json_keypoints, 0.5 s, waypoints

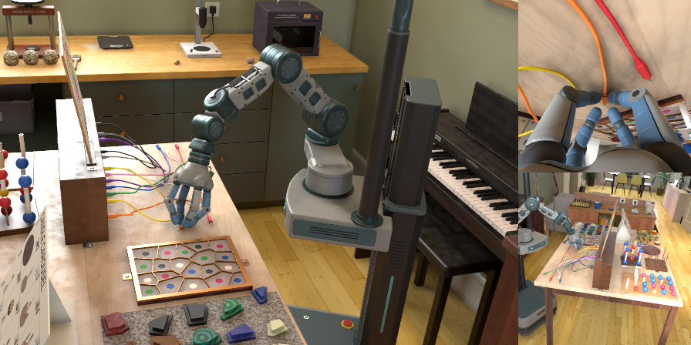R 434 268 25, 11 47 -87, -55 76 34, 23, tips 0 -21 157, 21 0 157, 0 21 158, -20 0 158. Base. Camera 37 1670 925, 12 -88 -45, -98 -17 7
{"arm": {"points": [420.5, 210.7, 129.9, 445.5, 251.1, 17.5, 421.8, 284.0, 32.4], "thumb": [0.0, -21.5, 157.0], "index": [20.7, 0.0, 157.4], "middle": [0.0, 20.8, 157.5], "ring": [-20.5, 0.0, 157.6]}, "base": [0.0, 0.0, 0.000]}

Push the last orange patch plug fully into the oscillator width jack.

{"arm": {"points": [420.6, 210.8, 130.1, 441.1, 257.4, 20.6, 426.4, 277.7, 29.8], "thumb": [0.0, -13.6, 157.1], "index": [11.4, 0.0, 157.5], "middle": [0.0, 11.3, 157.6], "ring": [-11.3, 0.0, 157.7]}, "base": [0.3, 0.0, 0.001]}
